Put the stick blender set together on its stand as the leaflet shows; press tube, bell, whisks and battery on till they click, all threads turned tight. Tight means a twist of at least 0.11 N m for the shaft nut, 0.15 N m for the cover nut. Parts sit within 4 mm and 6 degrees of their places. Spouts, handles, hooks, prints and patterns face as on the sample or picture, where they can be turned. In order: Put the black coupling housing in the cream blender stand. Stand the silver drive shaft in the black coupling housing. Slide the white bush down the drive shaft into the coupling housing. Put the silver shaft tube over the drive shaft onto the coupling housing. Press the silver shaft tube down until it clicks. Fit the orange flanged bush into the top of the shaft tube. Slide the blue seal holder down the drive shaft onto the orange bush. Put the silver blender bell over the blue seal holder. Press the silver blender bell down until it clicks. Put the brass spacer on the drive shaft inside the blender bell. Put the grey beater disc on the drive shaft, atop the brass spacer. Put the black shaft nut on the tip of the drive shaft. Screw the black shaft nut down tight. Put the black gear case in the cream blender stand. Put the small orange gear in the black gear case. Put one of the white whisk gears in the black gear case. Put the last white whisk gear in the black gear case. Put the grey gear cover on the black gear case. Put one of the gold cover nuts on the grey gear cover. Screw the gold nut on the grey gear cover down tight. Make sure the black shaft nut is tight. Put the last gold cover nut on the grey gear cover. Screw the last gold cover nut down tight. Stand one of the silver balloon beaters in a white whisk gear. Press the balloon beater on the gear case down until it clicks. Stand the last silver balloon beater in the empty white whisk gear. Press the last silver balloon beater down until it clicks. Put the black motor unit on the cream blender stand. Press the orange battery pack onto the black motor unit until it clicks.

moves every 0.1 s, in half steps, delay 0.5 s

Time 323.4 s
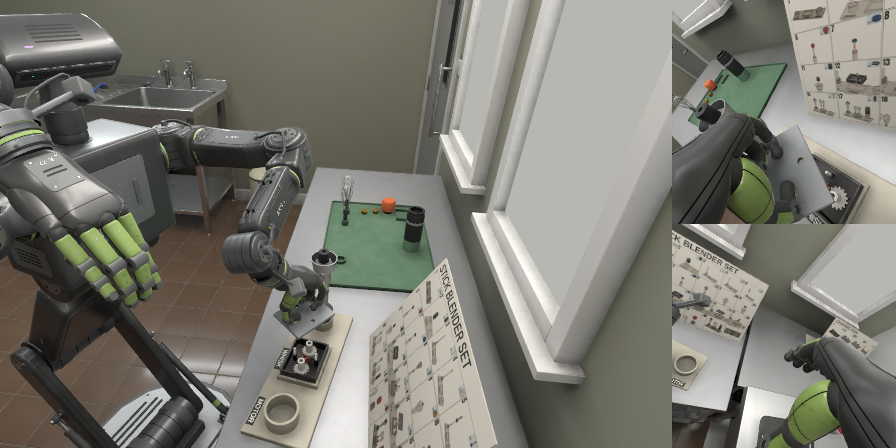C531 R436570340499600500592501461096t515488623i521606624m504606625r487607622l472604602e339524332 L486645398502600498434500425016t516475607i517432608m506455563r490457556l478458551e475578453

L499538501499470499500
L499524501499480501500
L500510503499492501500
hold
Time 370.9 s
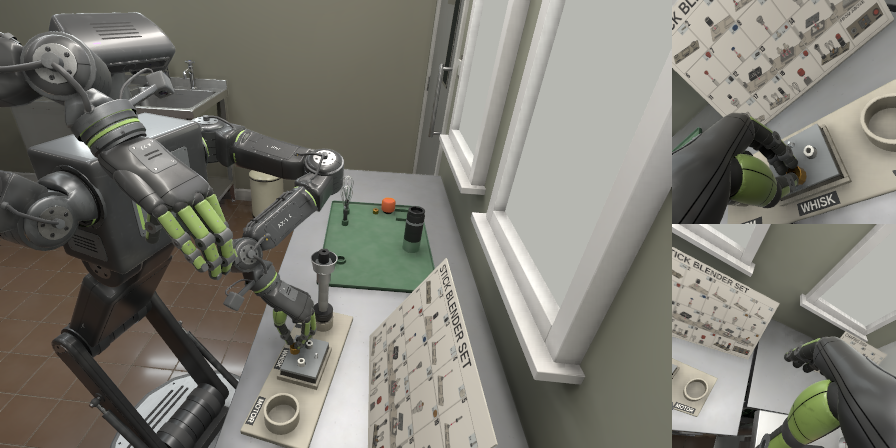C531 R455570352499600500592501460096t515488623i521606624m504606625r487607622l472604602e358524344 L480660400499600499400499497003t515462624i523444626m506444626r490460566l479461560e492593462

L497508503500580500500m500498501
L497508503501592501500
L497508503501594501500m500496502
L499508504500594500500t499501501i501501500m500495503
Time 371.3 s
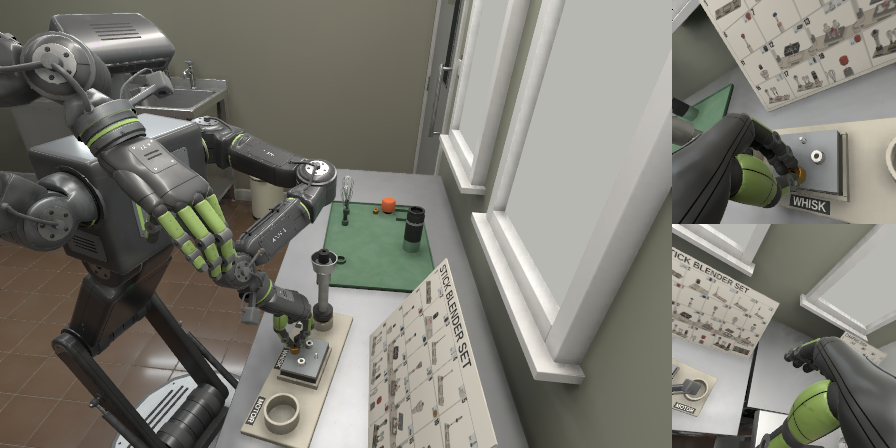C531 R455570352499600500592501460096t515488623i521606624m504606625r487607622l472604602e358524344 L480661400499600500403499476002t515462624i523444626m506445625r490460566l479461560e491595460

L499508504500594500500m501495503e517472573
L499508504500594500500m501494504e513468566
L499508504500590500500t499502500e507462552
L499508504500568500500t499502500i500500499m501493503
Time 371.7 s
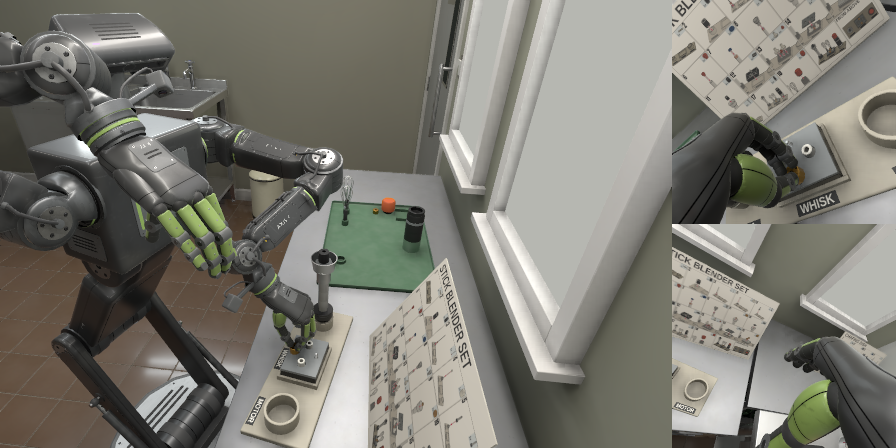C531 R455569352499600500592501460096t515488623i521606624m504606625r487607622l472604602e358524344 L480662400499600500406499533001t516461624i523444626m506447624r490460566l479461560e496589473

L499506504500544500500m501493503
L499496504499512501500i499500500m501492504
L499486504499488501500m501492504
L499488501m500493503
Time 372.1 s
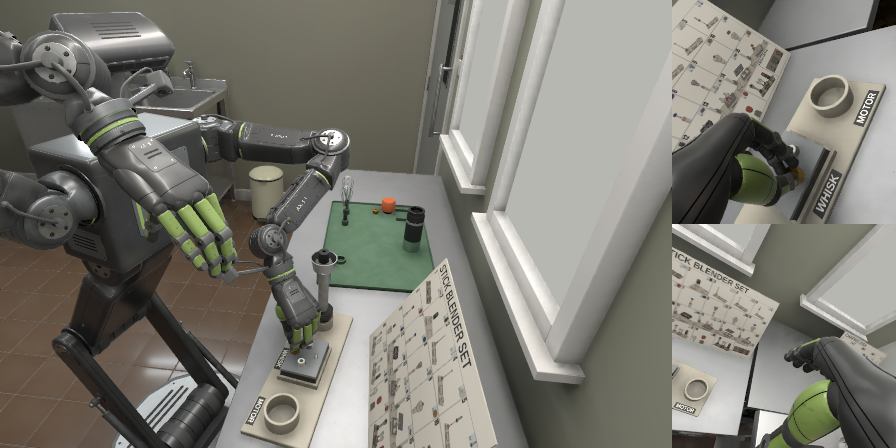C531 R455570352499600500592501460096t515488623i521606624m504606625r487607622l472604602e358524344 L480661400499600500448499585001t515461625i524445626m506447624r490460566l479461560e499581486

L497494503500496500500t500499500m500501500
L497496503m499504498
Lm499505498
L499498501500498500500
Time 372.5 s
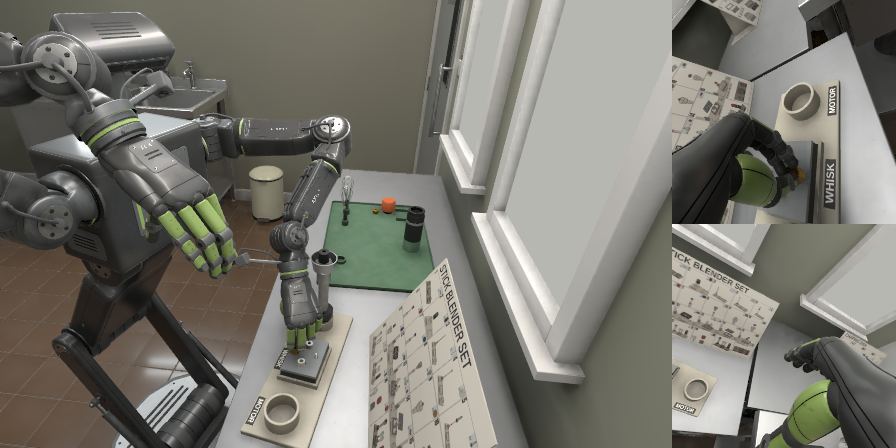C531 R455570352499600500592501460096t515488623i521606624m504606625r487607622l472604602e358524344 L480661400498600500469500595004t515463624i524444625m507443626r490460566l479461560e499578488

L499500501500486500500
L499500501500468500500
L499500501500440500500e497524466
L499500501500414500500
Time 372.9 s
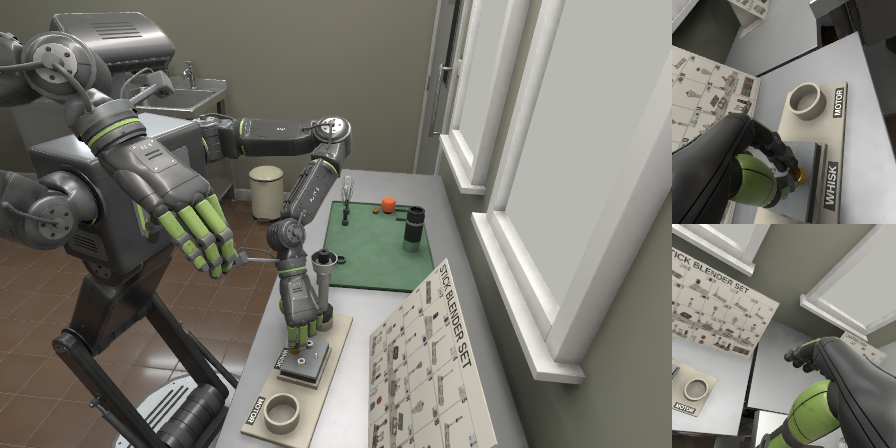C531 R455570352499600500592501460096t515488623i521606624m504606625r487607622l472604602e357524344 L480660400498600500465499594004t514462624i523445625m506442626r490460566l479461560e499578488

L499498501499404499500e486536427
L499498501500402497500
L499498501501402499500e474536418
L499498501500402500500
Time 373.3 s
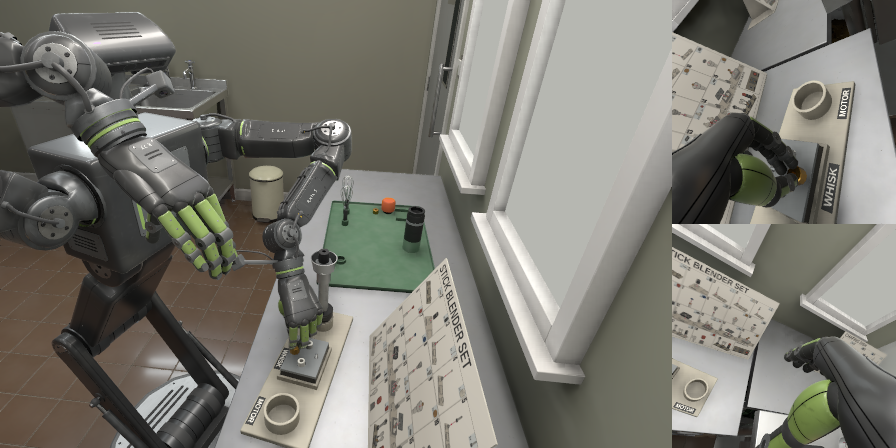C531 R455570352499600500592501460096t515488623i521606624m504606625r487607622l472604602e357524344 L480660400498600500449499586003t514462624i523445625m506444626r490460566l479461560e499582484

L499498501500402500500e469536432
L500498503500400500500e466530435
L500498503501402499500
L499500501500406500500e469522452
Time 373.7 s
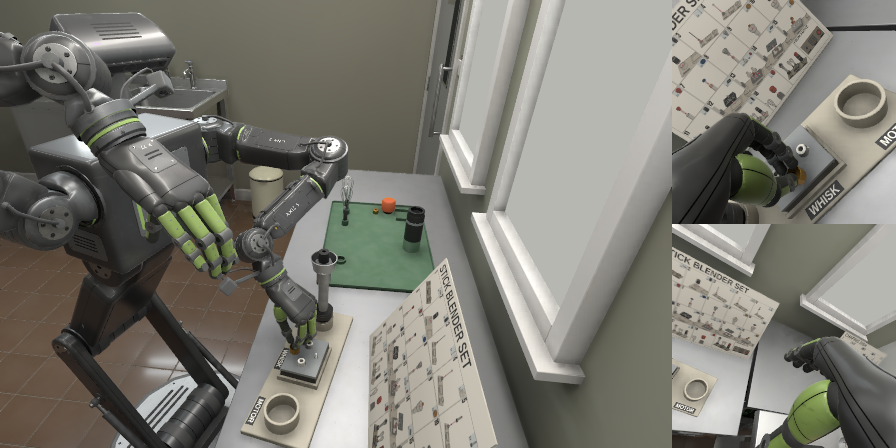C531 R455570352499600500592501460096t515488623i521606624m504606625r487607622l472604602e357524344 L480660400499600499405499531003t514462624i523445625m506444626r490460566l479461560e495590468

L499500501500430500500e479496465
L500498503500458500500
L499506504500492500500e496496493
L499516504500524500500e501510504
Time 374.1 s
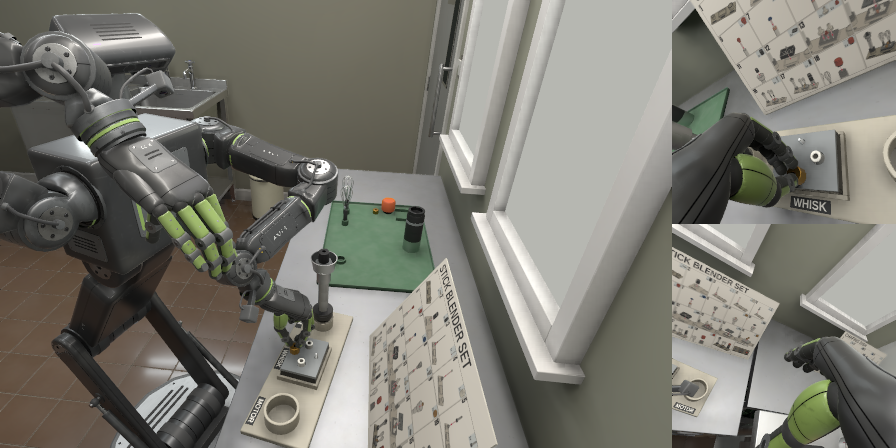C531 R455570352499600500592501460096t515488623i521606624m504606625r487607622l472604602e358524344 L480660400499600499409499458003t514462624i523445625m506444626r490460566l479461560e488598455

L500512503500562500500e514522531
L497510503499590501500m501499501e524528552
L499510501500602500500i501499500e530506558
L499510501501606501500m501498502e534478562
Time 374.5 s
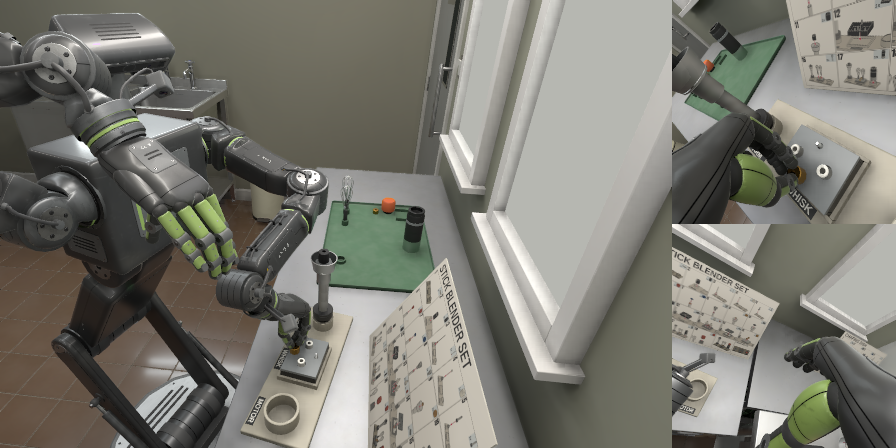C531 R455570352499600500592501460096t515488623i521606624m504606625r487607622l472604602e358524344 L480661399499600500436499423003t514462624i523445625m506444626r490460566l479461560e485597451

L497510500501606501500m501497502e534464565
L497510503500606500500e531464573
L497510506500604500500t500501500m500495503e529466582
L500508506500606500500m500494503e523466585
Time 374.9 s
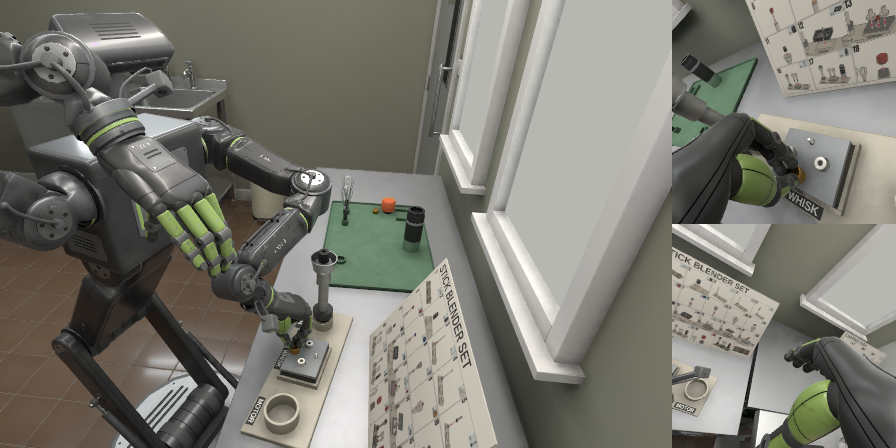C531 R455569352499600500592501460096t515488623i521606624m504606625r487607622l472604602e358524344 L480661400500600499407499462002t515462624i523444625m506446624r490460566l479461560e490600460

L500510506501606501500m500493504e516468578
L500508506500602500500m501492504e510464564
L500508506499576499500t499502501m501491505e504470541
L500506506500544500500m501490505e501478518
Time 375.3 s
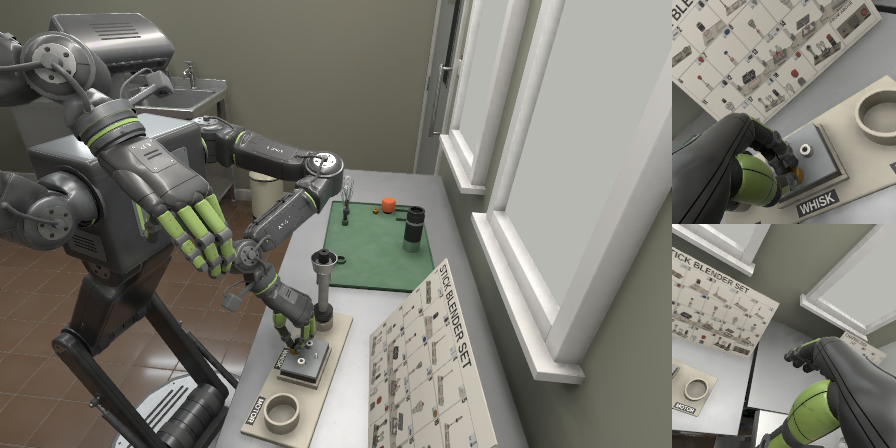C531 R455569352499600500592501460096t515488623i521606624m504606625r487607622l472604602e358524344 L480662399499600500408499538000t515461624i524444625m506448623r490460566l479461560e497591475

L500498503500510500500m501489505
L500490503500476500500t499503501
L500492503499440501500t500501500m501490504
L497496503499414499500m500495502e496534453
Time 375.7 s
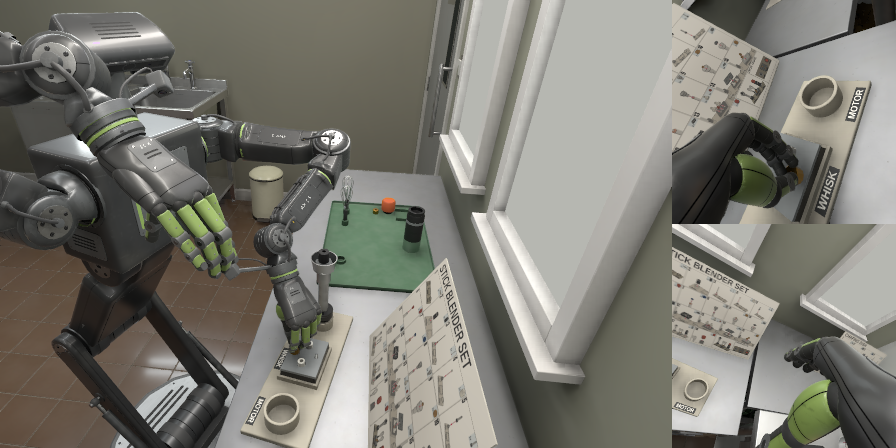C531 R455570352499600500592501460096t515488623i521606624m504606625r487607622l472604602e358524344 L479662400498600500457499590001t515461624i524444625m506448623r490460566l479461560e499582487

L496496501499402499500t500499500m499504498
L496496499499398499500m499507497e481532417
L497496500501398499500
L499496501501398499500m500503499e470528417
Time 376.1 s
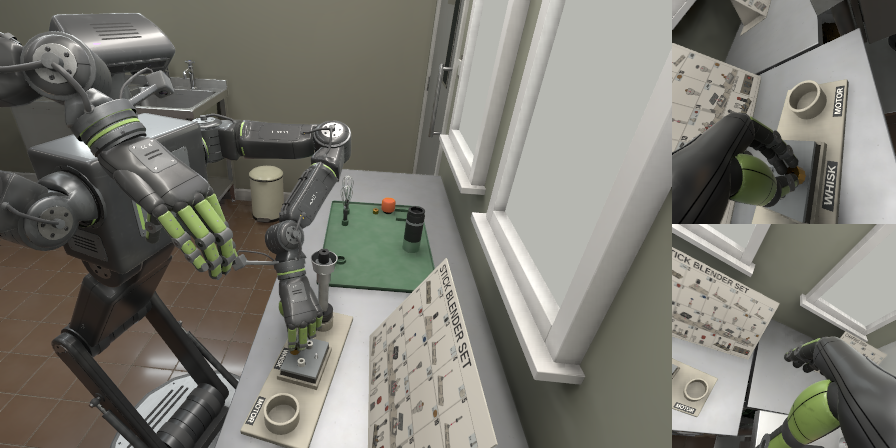C531 R455570352499600500592501460096t515488623i521606624m504606625r487607622l472604602e358524344 L480660400498600501454499589007t514463625i524444625m507439628r490460566l479461560e499584486

L499498501500398500500e466526421
L499498501499398499500e464528431
L497498503501398499500
L500498503501404499500e467518448
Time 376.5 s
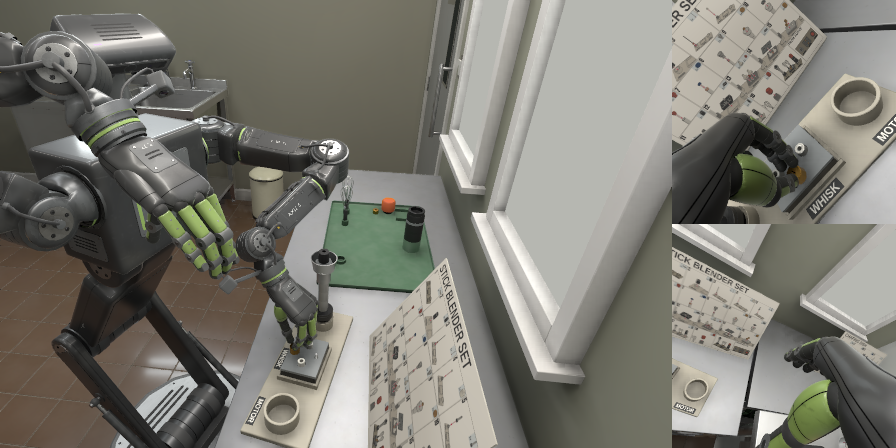C531 R455569352499600500592501460096t515488623i521606624m504606625r487607622l472604602e357524344 L480660400498600499406499535005t515463625i524444625m506442626r490460566l479461560e495592470

L500500503500426500500e479492462
L500498503500456500500
L499506501500492500500
L499516504500526500500e503514508
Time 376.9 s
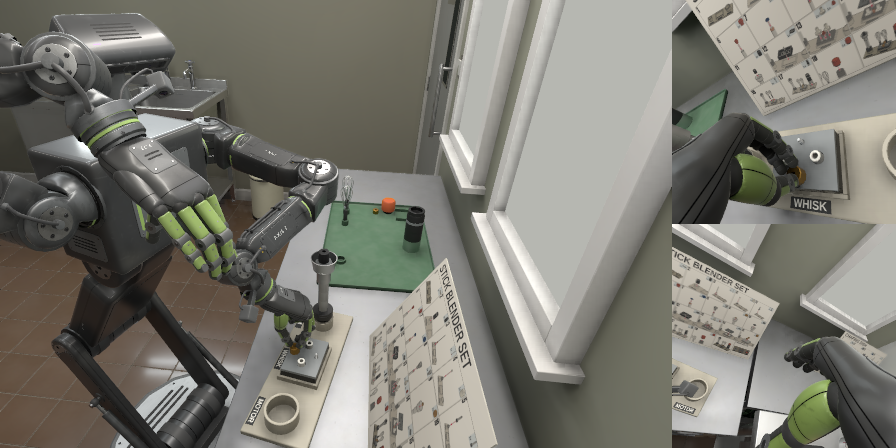C531 R455570352499600500592501460096t515488623i521606624m504606625r487607622l472604602e358524344 L480660399499600499408499460004t514463625i524444625m506443626r490460566l479461560e488598456

L499514504500562500500e514520531
L497510503499590501500m500499501e526498542
L499510501500602500500t499500499i499501500e533472549
L499510501500606500500e533466555
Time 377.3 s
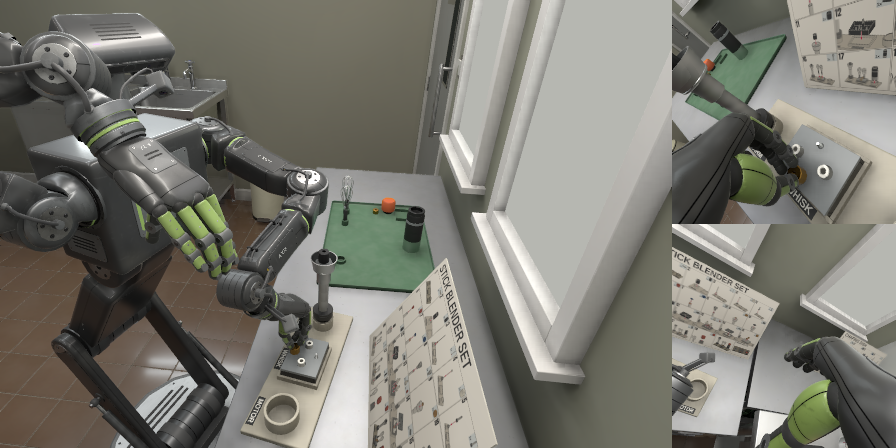C531 R455570352499600500592501460096t515488623i521606624m504606625r487607622l472604602e358524344 L480661399499600500436500423004t515463625i524444625m506444626r490460566l479461560e485598451

L499510504501606501500m501497502e534474571
L499508504501606501500m501496503e531472576
L497508506500604500500m501494503e527470581
L497508506500604500500m501494504e521470581
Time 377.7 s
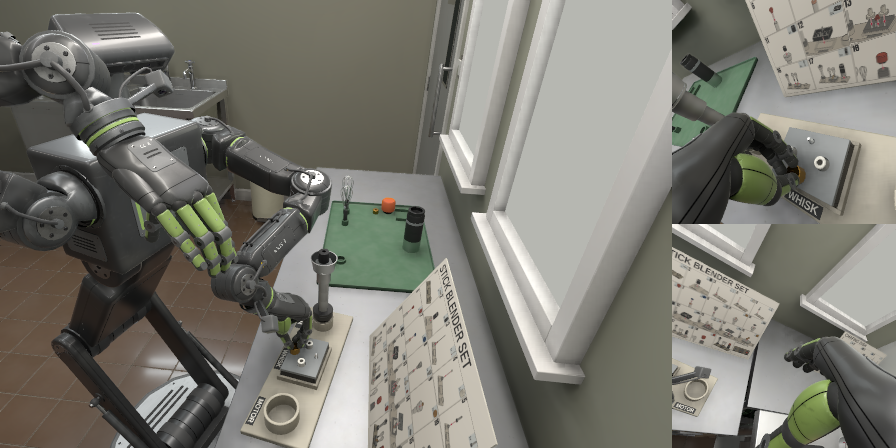C531 R455569352499600500592501460096t515488623i521606624m504606625r487607622l472604602e358524344 L480662400499600499407499463002t516462625i524444625m506446624r490460566l479461560e490596459

L497508506500606500500t498500500m501493504e516468578
L499508504500602500500m501492504e509464562
L499508504500576500500e504470538
L499506504499546501500t498500501m500490505e501480521
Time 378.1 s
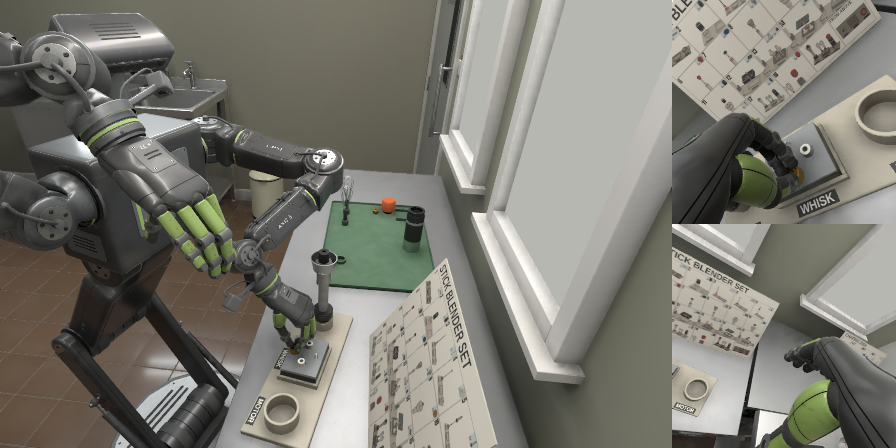C531 R455570352499600500592501460096t515488623i521606624m504606625r487607622l472604602e358524344 L480662400499600500408499539001t516462624i523444625m506448623r490460566l479461560e497589474

L499496504499514501500i501500500
L499488504500490500500m500490505
L500488503500488500500m501491504
Lt501500500m500499500
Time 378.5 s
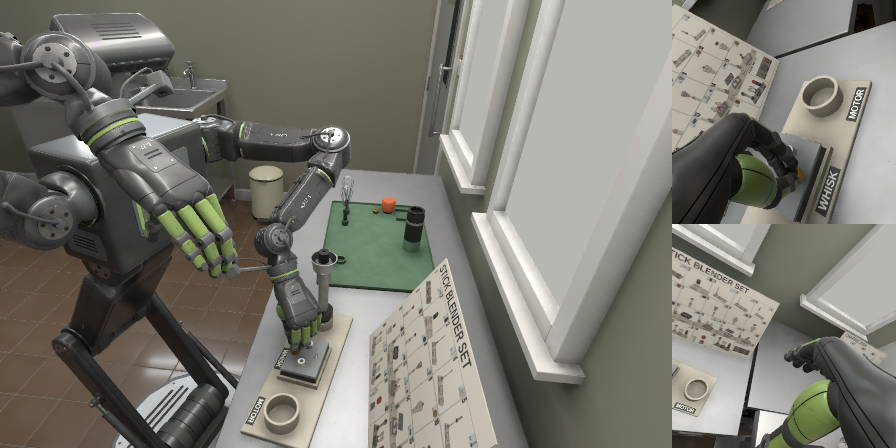C531 R455570352499600500592501460096t515488623i521606624m504606625r487607622l472604602e358524344 L480662400499600500457499590001t515462624i523445625m506448623r490460566l479461560e499580486

L497496503499500499500i499500500m500505498
Lm500506497
Lm500505498
L499498501500496500500
